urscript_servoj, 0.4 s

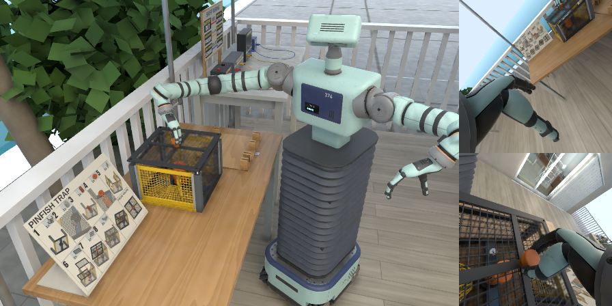R joints 50 68 -25 69 139 -103 -32, 531 -399 230, -2 1 -100, 34 94 1, 29, tips 13 17 104, 19 58 106, 5 58 105. L joints 17 92 12 87 146 -100 -9, 433 481 361, 0 0 -100, -71 71 0, 81, tips 13 10 103, 18 -89 104, 3 -90 105. Torso joints 246. Base. Camera 1326 708 972, -61 -61 -52, -70 71 -2
servoj([0.8798, 1.1947, -0.4441, 1.2015, 2.4290, -1.8005, -0.5611]) # right
rq_move(164) # right
set_thumb([0.013, 0.017, 0.104]) # right
set_index([0.019, 0.058, 0.106]) # right
set_middle([0.005, 0.058, 0.105]) # right
servoj([0.2978, 1.6086, 0.2055, 1.5100, 2.5530, -1.7473, -0.1590]) # left
rq_move(0) # left
set_thumb([0.013, 0.010, 0.103]) # left
set_index([0.018, -0.089, 0.104]) # left
set_middle([0.003, -0.090, 0.105]) # left
set_torso([0.246])
set_base([0.000, 0.000, 0.0000])

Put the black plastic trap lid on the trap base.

servoj([0.8652, 1.1830, -0.4441, 1.1966, 2.4171, -1.7925, -0.5792]) # right
rq_move(212) # right
set_thumb([0.012, 0.032, 0.101]) # right
set_index([0.018, 0.051, 0.103]) # right
set_middle([0.005, 0.051, 0.103]) # right
servoj([0.2963, 1.6083, 0.2071, 1.5100, 2.5532, -1.7475, -0.1592]) # left
set_base([0.000, 0.000, 0.0003])
